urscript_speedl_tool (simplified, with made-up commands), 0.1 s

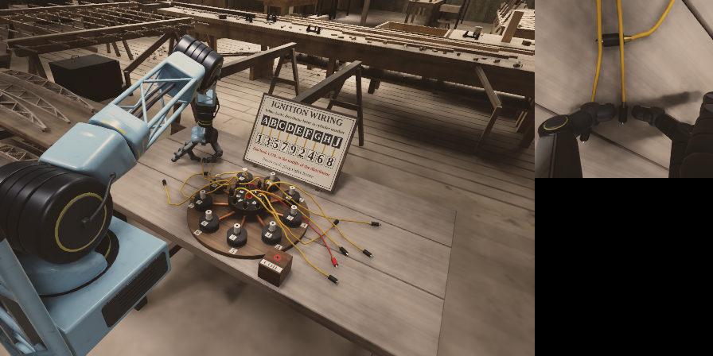R -243 753 1212, -8 100 -5, -99 -9 -6, 23, tips 0 -24 158, 30 125 157, 0 22 160, -30 123 158. Base. Camera 1621, 3 56 83, 100 -6 0

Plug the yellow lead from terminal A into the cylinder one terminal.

speedl(in_tool([-0.004, -0.002, 0.007, 0.00, 0.00, 0.00]), a=5)
rq_move(215)
set_thumb([0.000, 0.000, 0.000])
set_index([0.000, 0.000, 0.000])
set_middle([0.000, 0.000, 0.000])
set_ring([0.000, 0.000, 0.000])
set_base([0.000, 0.000, 0.00])
